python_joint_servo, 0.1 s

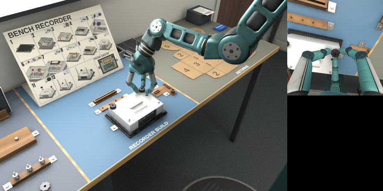R joints -10 13 77 36 -73 112, 468 131 869, 0 -1 -100, -30 -95 1, 29, tips 0 -23 152, 20 12 153, -20 11 153. Torso joints 824. Base. Camera -103 643 1486, 56 -51 -65, -67 -74 1
arm.servo_j([-0.179, 0.227, 1.352, 0.626, -1.279, 1.959])
arm.gripper.move(0.029)
arm.move_thumb(0.000, -0.023, 0.152)
arm.move_index(0.020, 0.012, 0.153)
arm.move_middle(-0.020, 0.011, 0.153)
torso.move(0.824)
base.move(0.000, 0.000, 0.000)

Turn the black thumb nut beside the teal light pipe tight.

arm.servo_j([-0.157, 0.352, 1.162, 0.689, -1.567, 1.496])
arm.gripper.move(0.030)
arm.move_middle(-0.020, 0.012, 0.153)
